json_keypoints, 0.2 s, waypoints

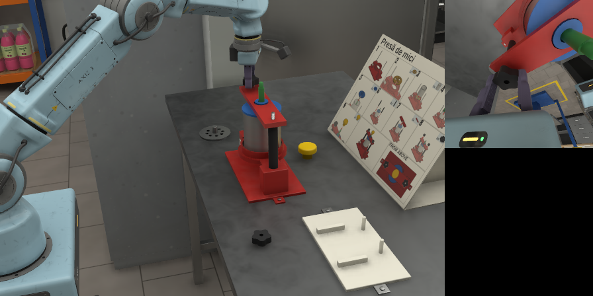R 631 327 208, -1 0 -100, -40 -92 0, 36. Base. Camera 309 -951 736, 17 87 -47, 97 -22 -5
{"arm": {"points": [631.6, 327.3, 328.2, 642.0, 353.3, 208.2, 619.6, 301.6, 208.3]}, "base": [0.0, 0.0, 0.000]}

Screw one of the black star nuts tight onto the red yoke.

{"arm": {"points": [630.8, 328.7, 328.2, 634.5, 337.8, 208.2, 625.7, 319.8, 208.2]}, "base": [0.0, 0.1, 0.000]}
